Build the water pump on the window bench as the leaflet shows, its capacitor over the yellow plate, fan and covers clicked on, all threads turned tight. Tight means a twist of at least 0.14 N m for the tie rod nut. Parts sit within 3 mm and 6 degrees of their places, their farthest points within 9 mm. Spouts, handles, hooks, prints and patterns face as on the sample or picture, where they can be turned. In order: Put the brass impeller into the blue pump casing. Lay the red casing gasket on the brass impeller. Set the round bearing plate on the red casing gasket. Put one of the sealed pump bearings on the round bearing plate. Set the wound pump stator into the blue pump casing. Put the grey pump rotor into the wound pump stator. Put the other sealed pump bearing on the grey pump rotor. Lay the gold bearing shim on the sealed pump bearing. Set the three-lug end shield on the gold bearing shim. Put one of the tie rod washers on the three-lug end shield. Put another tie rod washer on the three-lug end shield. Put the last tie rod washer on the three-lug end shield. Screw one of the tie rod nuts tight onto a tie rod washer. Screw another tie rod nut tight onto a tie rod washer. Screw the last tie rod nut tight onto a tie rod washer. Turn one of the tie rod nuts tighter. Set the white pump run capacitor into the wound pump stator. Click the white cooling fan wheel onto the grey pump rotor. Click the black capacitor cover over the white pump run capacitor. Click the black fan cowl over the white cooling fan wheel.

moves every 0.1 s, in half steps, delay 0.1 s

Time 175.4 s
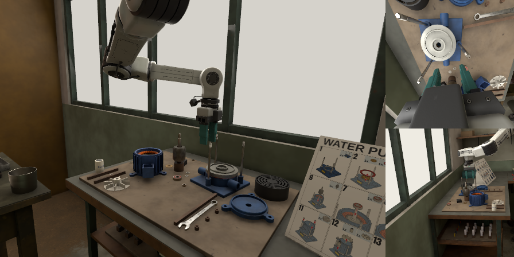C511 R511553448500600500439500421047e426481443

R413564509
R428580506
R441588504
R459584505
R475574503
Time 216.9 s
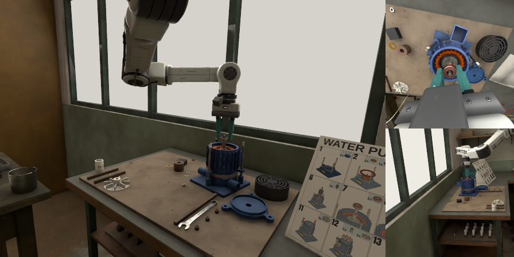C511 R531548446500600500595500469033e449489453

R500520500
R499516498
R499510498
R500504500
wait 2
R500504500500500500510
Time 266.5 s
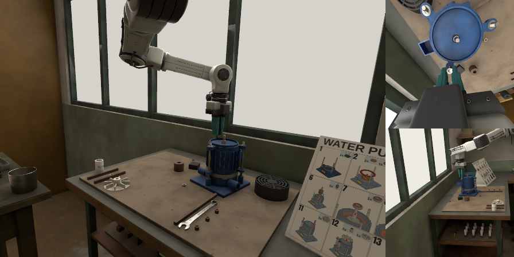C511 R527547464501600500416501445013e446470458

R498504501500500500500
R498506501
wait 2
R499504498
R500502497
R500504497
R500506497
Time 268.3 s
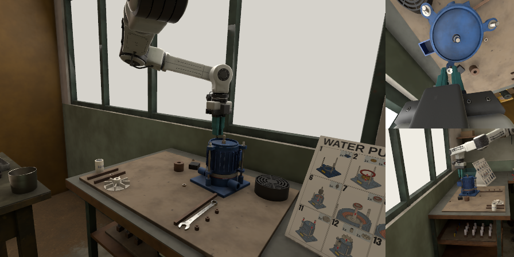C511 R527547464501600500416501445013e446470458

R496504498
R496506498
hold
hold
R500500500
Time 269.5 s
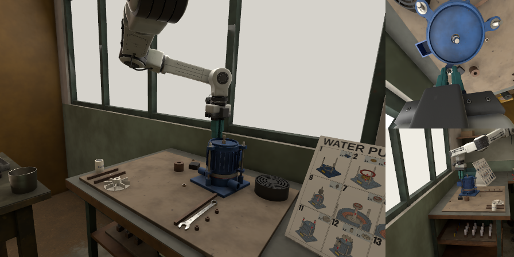C511 R526551464501600500416501445013e446473457

hold
hold
R500500500500500500510
hold
hold
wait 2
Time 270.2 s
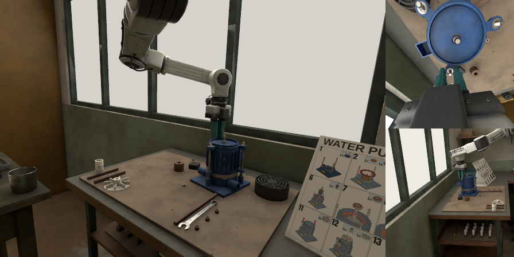C511 R527551464501600500416501445023e447473457

hold
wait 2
R499482498500490500500
R494464495500476500500
R482454486500452500500e476478495
R470458472500432500500
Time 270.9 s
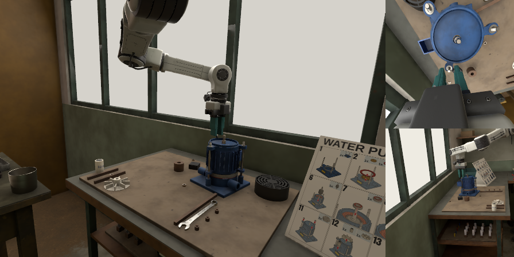C511 R525545462501600500428501430023e444470457

R456474460500418500500
R446494450500410500500
R441514447500406500500
R439532443498406501500e438542449
R440550445498408501500e443550443
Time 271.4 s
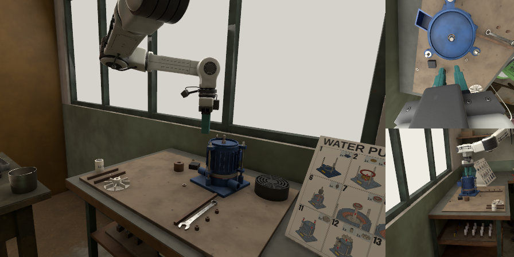C511 R511545450500600501502501400023e429476446

R442564448498412501500
R449576453500418500500
R456584460500426500500
R468592469500436500500
R476596478500446500500
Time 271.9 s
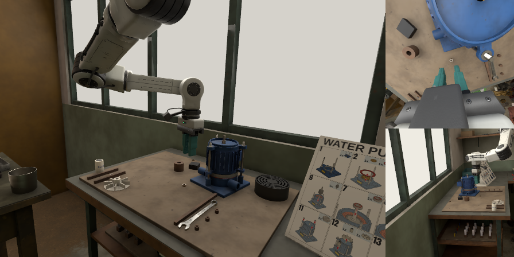C511 R498567438500600501568500427023e417494426

R485586486498460501500
R491570492498472501500
R496546498500484500500
R499524498500492500500
R500508500
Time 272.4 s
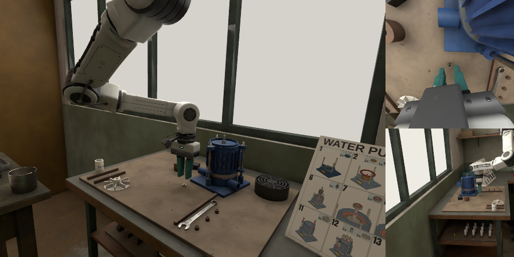C511 R496583436500600500584500445023e417504418

hold
hold
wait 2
R500512500502502499500
R500526500502506499500
R500530500500506500500
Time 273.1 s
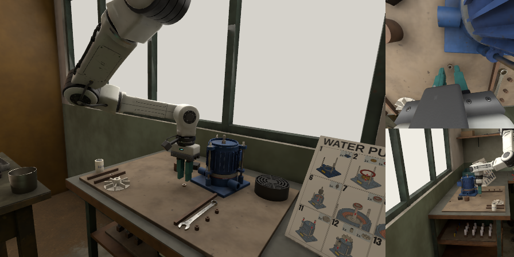C511 R496586436500600500583500444023e418505418

R500526500
R500516500
R500508500
hold
hold
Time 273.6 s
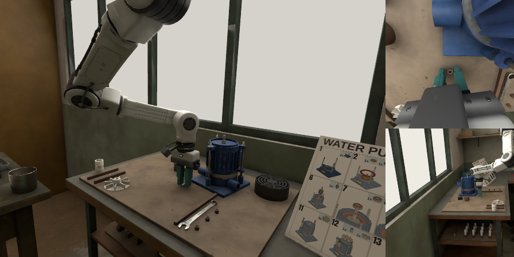C511 R496590436500600500582500443023e419506417

hold
R499500498500500500477
hold
R500500500
hold
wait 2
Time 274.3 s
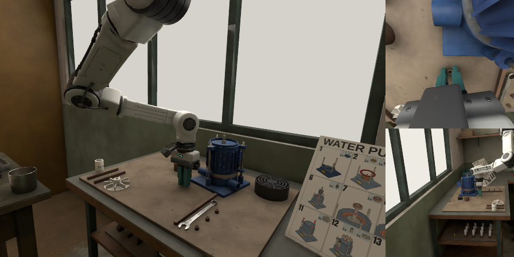C511 R496590436500600500582500443012e419506417

hold
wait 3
R500478500
R500452500
R500422500
R500402500500496500500
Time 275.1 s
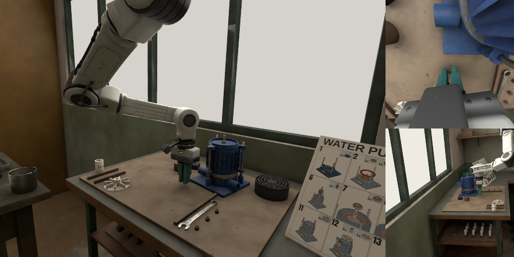C511 R496583436500600500582500443011e417503419

R507390500500470500500
R518390497500440500500
R531402495498418501500
R541416495498404501500
R546430496500398500500
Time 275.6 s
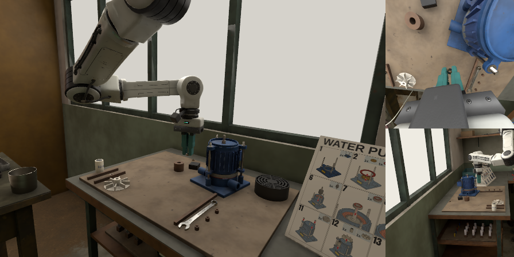C511 R500556436500600500599500486011e421507420

R550440493500398500500
R548454492500402500500e568534529
R547466493501406502500e551496552
R539478496501414502500e538484552
R534488495499424498500e529488536
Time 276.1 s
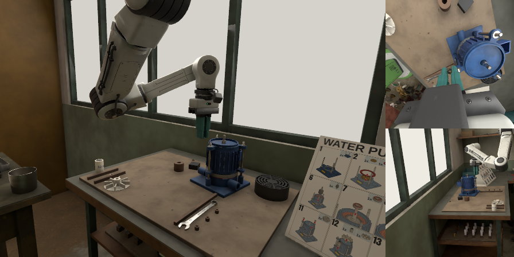C511 R513542434499600500572500569011e437513428

R525498497499436498500e517488527
R518506497500448500500e507482522
R509510498500464500500e499482516
R504508499500478500500e494488509
R500504500500488500500e495494504
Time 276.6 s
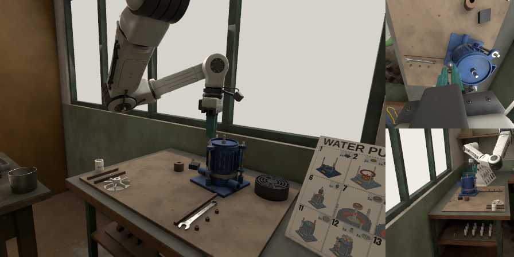C511 R518543433499600500532501595011e439509434

R500502500
hold
hold
hold
R500502500500496500500e497496502
R500504500500490500500e496492505
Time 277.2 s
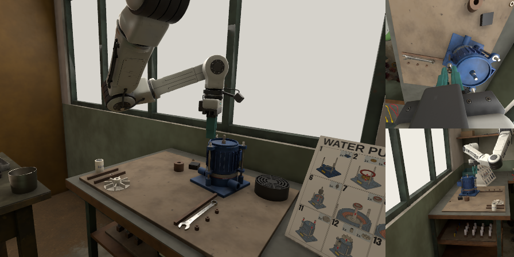C511 R518544434499600500528501596011e439509434

R500504500500486500500e495492506
R502504499502486499500e496492505
R500506497502484499500
R499506498500484500500
R500508500500486500500
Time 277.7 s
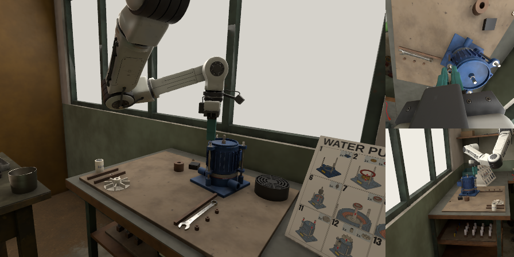C511 R518545433500600500514500599011e438508434

R498508501500490500500
R499508498500494500500
R500508500
R500506500
R500502500
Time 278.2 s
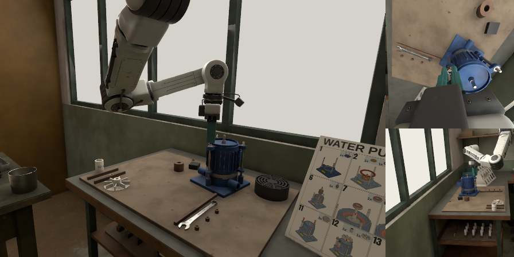C511 R518548433500600500509500600011e438510432

hold
hold
R500506500
R500512500
R500510500
R500506500
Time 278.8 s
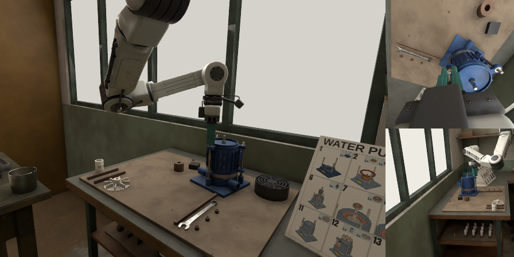C511 R517549433500600500509500600011e437510431

hold
hold
R500506500500534500500e493478518
R500506500500570500500
R500504500500594500500
R500504500502604499500e491438542
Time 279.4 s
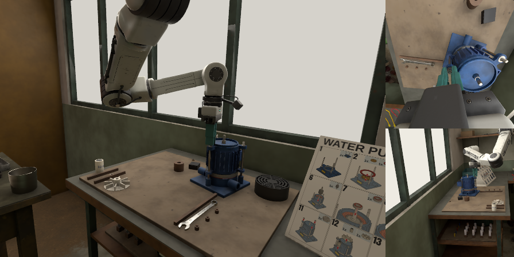C511 R517549433500600500550500587011e436503437

R500504500502610499500
R500504500502612499500
R500504500502610499500e504434536
R500504500503610500500
R500504500503612500500
